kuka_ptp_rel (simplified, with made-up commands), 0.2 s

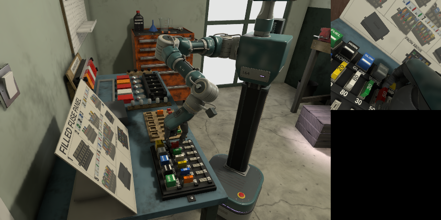R joints 97 28 -106 94 59 -88 110, 615 -97 67, 1 -1 -100, 76 -65 1, 12, tips 15 28 124, 16 66 126, 6 44 67, -9 40 59, -21 40 54. Torso joints 641. Camera 1115 226 556, -70 -51 -51, -59 81 0

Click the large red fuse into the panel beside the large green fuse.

PTP_REL {A1 -0.48, A2 -0.01, A3 -0.15, A4 -0.10, A5 -0.41, A6 0.28, A7 0.20}
GRIP(0.0)
SET_middle({middle_x 0.0, middle_y 0.0, middle_z -1.4})
SET_ring({ring_x 0.1, ring_y 0.9, ring_z -1.0})
SET_little({little_x -0.2, little_y 0.7, little_z -1.0})
